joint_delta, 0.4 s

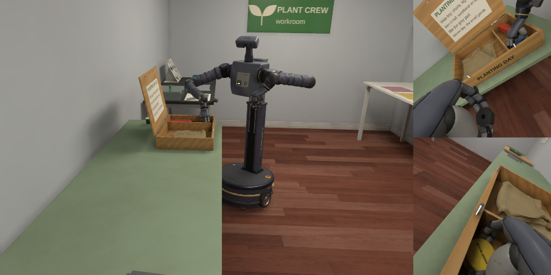R joints 65 39 -90 105 49 -40 44, 501 -27 832, -8 20 -98, 79 61 6, 50, tips 15 14 124, 24 79 125, 6 80 125, -10 43 56, -22 42 51. L joints 80 89 -72 116 106 -62 -20, 441 351 1042, 0 0 -100, -71 70 0, 26, tips 15 -26 124, 23 -66 125, 6 -66 125, -10 -43 56, -22 -42 51. Torso joints 692. Base. Camera 2333 1562 1588, -71 -62 -33, -66 75 2

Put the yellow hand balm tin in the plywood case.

R501499499498503499498510t500494500i500506500m500507500r500499500l500500500 L500500500499500500500485t501479494i500508498m500512495r500500500l501501501 B500500500
